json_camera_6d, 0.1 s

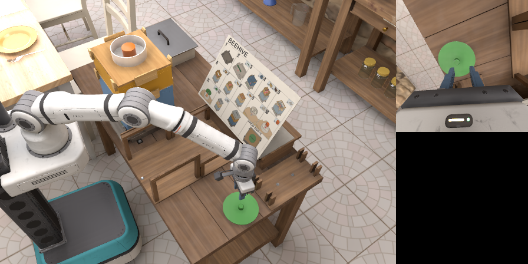R 152 218 1331, 0 61 79, -31 -75 58, 36. Base. Camera 1288, 0 -61 -79
{"arm": {"position": [0.152, 0.218, 1.331], "rotation": [-0.949, 0.251, -0.189, -0.315, -0.753, 0.578], "gripper": 0.036}, "base": [0.000, 0.000, 0.000]}

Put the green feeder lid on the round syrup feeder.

{"arm": {"position": [0.163, 0.237, 1.333], "rotation": [-0.949, 0.254, -0.186, -0.315, -0.750, 0.582], "gripper": 0.036}, "base": [0.000, 0.000, 0.000]}
